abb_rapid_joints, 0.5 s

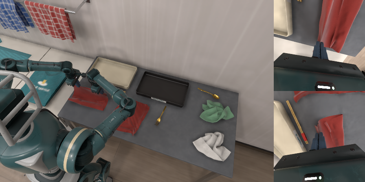R joints 74 19 -83 86 -110 90 157, 493 -45 89, 8 -2 -100, -100 1 -8, 2. L joints 92 33 -107 94 87 -72 -27, 493 140 89, 7 0 -100, -100 -1 -7, 2. Torso joints 449. Base. Camera -62 -529 1122, 52 21 -83, 34 -94 -3
T_ROB_R: MoveAbsJ [74.4,18.7,-82.8,86.5,-109.5,90.1,157.1], vmax, fine, tool0;
T_ROB_R: g_MoveTo 1.7;
T_ROB_L: MoveAbsJ [92.4,33.1,-107.3,94.4,87.1,-71.9,-27.4], vmax, fine, tool0;
T_ROB_L: g_MoveTo 1.7;
Set_torso [449.0];
Set_base [0.0,0.0,0.0];

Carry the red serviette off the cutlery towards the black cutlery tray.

T_ROB_R: MoveAbsJ [74.7,22.1,-82.8,97.8,-111.6,91.7,164.3], vmax, fine, tool0;
T_ROB_R: g_MoveTo 0.0;
T_ROB_L: MoveAbsJ [94.6,36.9,-107.6,105.8,82.4,-72.4,-19.1], vmax, fine, tool0;
T_ROB_L: g_MoveTo 0.0;
Set_base [0.0,-0.2,0.0];
